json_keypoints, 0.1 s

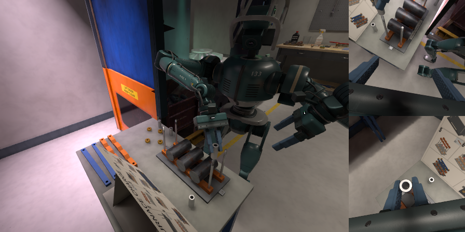R 516 65 980, 42 49 -76, 76 -65 -1, 22. L 382 225 1026, 7 -55 -83, -99 -13 0, 110. Base. Camera 925 210 1369, -67 -53 -52, -61 79 -2
{"right": {"points": [466.0, 6.1, 1071.5, 500.0, 78.9, 979.9, 532.0, 51.5, 979.7]}, "left": {"points": [373.3, 290.8, 1126.2, 317.6, 216.3, 1026.3, 446.5, 233.4, 1026.4]}, "base": [0.0, 0.0, 0.000]}

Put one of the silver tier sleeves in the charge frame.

{"right": {"points": [465.9, 6.2, 1069.6, 508.3, 71.9, 978.0, 523.6, 58.8, 977.9]}, "left": {"points": [372.9, 290.5, 1126.2, 317.3, 216.0, 1026.3, 446.2, 233.2, 1026.4]}}
